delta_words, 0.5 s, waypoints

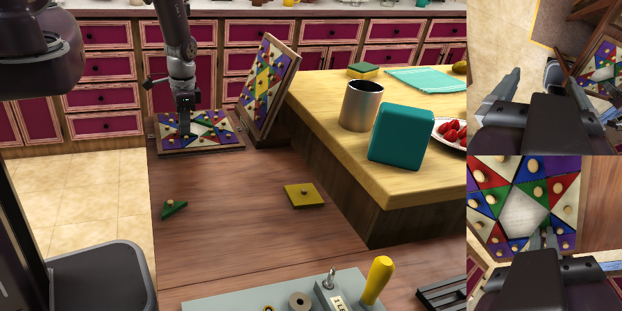R -114 461 820, 1 100 -1, 28 -1 -96, 12. L -174 306 1135, 1 100 0, 42 0 -91, 94. Base. Camera 502, 3 55 83, 100 -5 0

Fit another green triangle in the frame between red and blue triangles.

R left 1 down 4 near 3 close 12 L right 0 B500500500
